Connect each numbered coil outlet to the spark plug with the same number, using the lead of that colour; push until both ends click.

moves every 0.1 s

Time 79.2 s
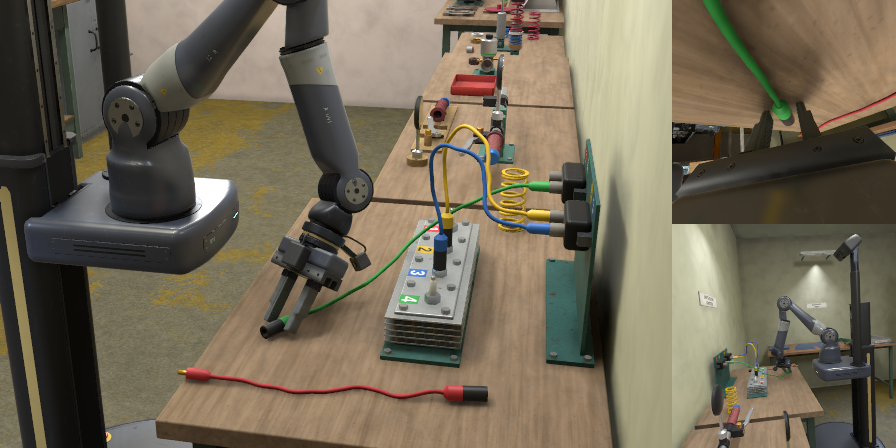C521 R478662555457579456570499429032e485534588

R500500500
R500500500
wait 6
R500500500
hold
hold
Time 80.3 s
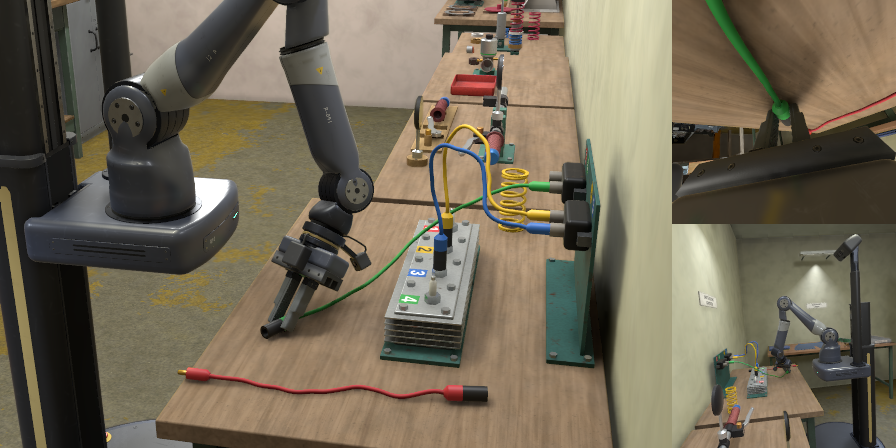C521 R478662555457579456570499429019e485534588

hold
R499498500
R500495500
R501489500501500499500
R503483500502501498500
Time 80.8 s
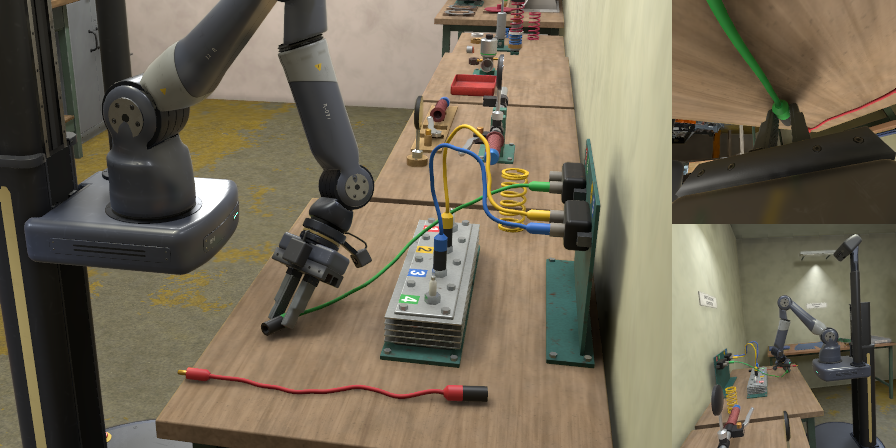C521 R478660555457579456571499429019e484532589

R508479499504501495500
R514479498507501492500
R519481497510501489500
R522483496512501488500
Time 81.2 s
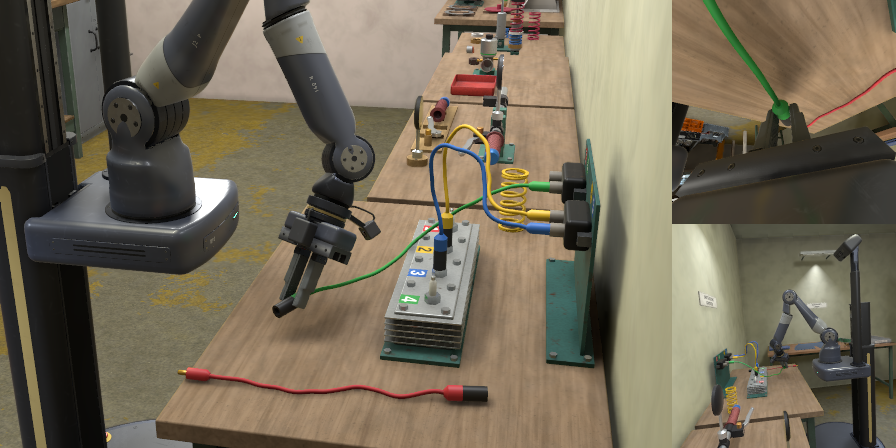C521 R484652555466587465569498428019e474523589

R524484496512501487500
R525485497512501486500
R525485497512501486500
R525485497512501486500
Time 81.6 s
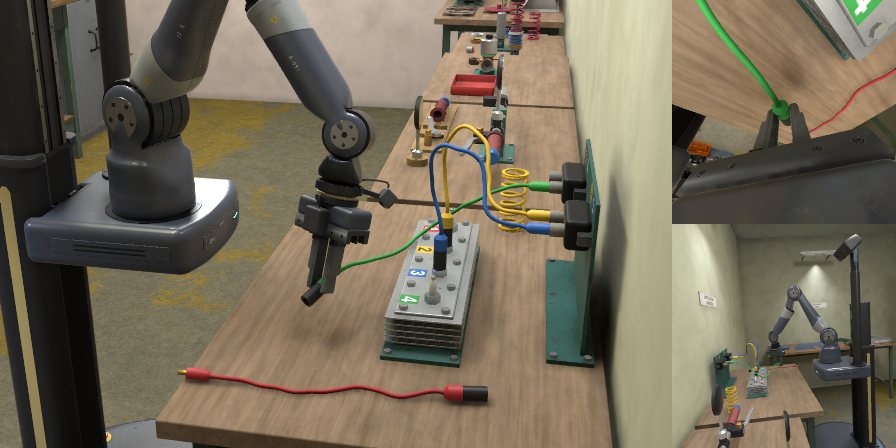C521 R495645553484597482568498427019e465518588

R525484496512501486500
R525484496512501486500
R525485497512501486500
R524485497513501486500
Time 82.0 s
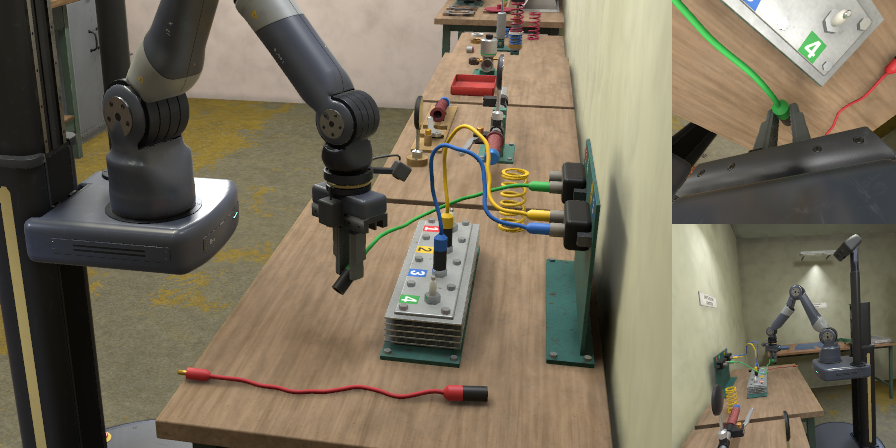C521 R506639552504600500566497425019e459516585

R525485497513501486500
R525485497512501486500
R525485497512501486500
R524485497512501486500
